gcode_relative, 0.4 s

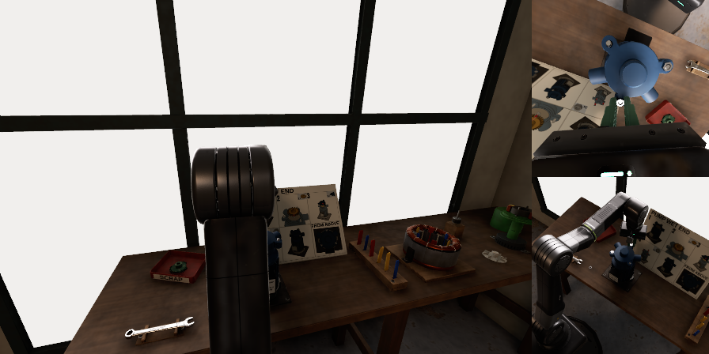R 565 -42 983, 0 0 -100, -54 84 0, 12. Base. Camera -76 -9 1350, 95 -9 -30, -10 -100 0

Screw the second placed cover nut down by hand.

G91 G1 X0.0 Y-0.6 Z0.0 A-0.1 B-0.4 C6.5 S27.0
